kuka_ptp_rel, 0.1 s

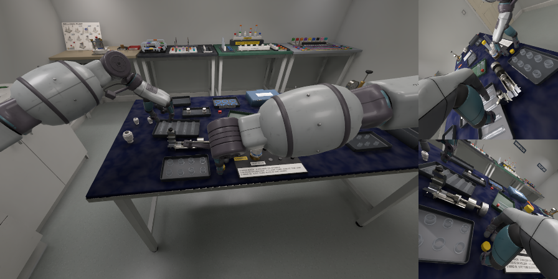R joints 133 36 -111 125 50 -85 111, 665 -59 27, -1 -1 -100, 96 -27 0, 40, tips 21 28 153, 34 88 155, 9 88 154. L joints 110 44 -67 84 101 -70 -59, 851 182 110, 21 1 -98, -2 100 1, 17, tips 21 -32 153, 23 -84 155, 8 -54 92. Torso joints 296. Base. Head -1 40. Camera 259 -1 495, 76 -2 -65, -2 -100 0

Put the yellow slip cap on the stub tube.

R: PTP_REL {A1 -0.10, A2 -0.17, A3 -0.03, A4 -0.20, A5 -0.03, A6 0.01, A7 -0.01}
R: GRIP(40.2)
L: PTP_REL {A1 -0.07, A2 0.00, A3 0.03, A4 -0.16, A5 0.09, A6 0.00, A7 -0.18}
L: GRIP(17.3)
